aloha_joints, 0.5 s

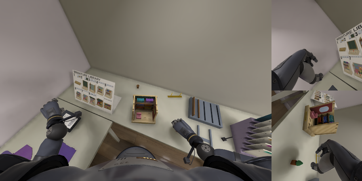R joints -27 73 -41 130 -53 -42 55, 322 -288 91, 57 -33 -75, 62 77 13, 20, tips 15 22 124, 15 72 125, 6 44 74, -10 40 66, -22 39 59. L joints -34 24 16 129 -42 -46 70, 399 478 220, 54 45 -71, -54 -45 -71, 28, tips 14 -18 124, 15 -76 126, 6 -44 74, -10 -40 66, -21 -39 60. Torso joints 798. Base. Head 0 52. Camera 124 0 722, 61 0 -79, 0 -100 0
[-0.593, 0.412, 0.283, 2.259, -0.730, -0.801, 1.230, 0.29, 0.014, -0.018, 0.124, 0.015, -0.076, 0.126, 0.006, -0.044, 0.074, -0.010, -0.040, 0.066, -0.021, -0.039, 0.060, -0.467, 1.273, -0.723, 2.261, -0.929, -0.726, 0.965, 0.21, 0.015, 0.022, 0.124, 0.015, 0.072, 0.125, 0.006, 0.044, 0.074, -0.010, 0.040, 0.066, -0.022, 0.039, 0.059, 0.798, 0.000, 0.000, 0.000, 0.003, 0.909]

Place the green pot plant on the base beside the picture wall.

[-0.593, 0.412, 0.283, 2.259, -0.730, -0.801, 1.229, 0.28, 0.014, -0.018, 0.124, 0.015, -0.076, 0.126, 0.006, -0.044, 0.073, -0.010, -0.040, 0.066, -0.021, -0.039, 0.060, -0.564, 1.321, -0.716, 2.235, -1.088, -0.752, 1.126, 0.21, 0.015, 0.022, 0.124, 0.015, 0.072, 0.125, 0.006, 0.044, 0.073, -0.010, 0.040, 0.066, -0.021, 0.039, 0.059, 0.798, 0.000, 0.000, 0.000, 0.003, 0.909]
